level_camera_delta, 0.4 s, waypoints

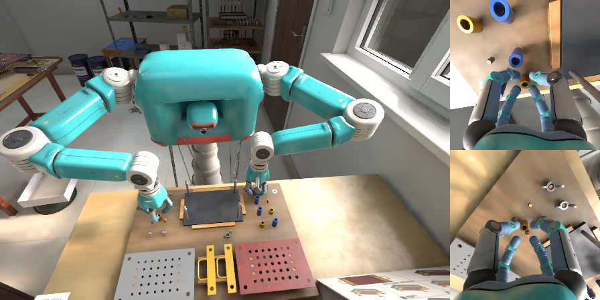R -218 610 373, -6 100 4, 99 5 13, 28, tips 0 -21 123, 20 0 123, 0 20 123, -20 0 123. L 115 638 483, 0 100 -1, -80 0 -60, 25, tips 0 19 124, 19 0 123, 0 -19 123, -19 0 123. Base. Camera 671, 0 67 74, 100 -1 0

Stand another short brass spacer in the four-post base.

R501526501500500500501t500500500i500500500m500500500r500500500 L500500500500500500475t500490500i491500500m500509500r509500500 B500500500
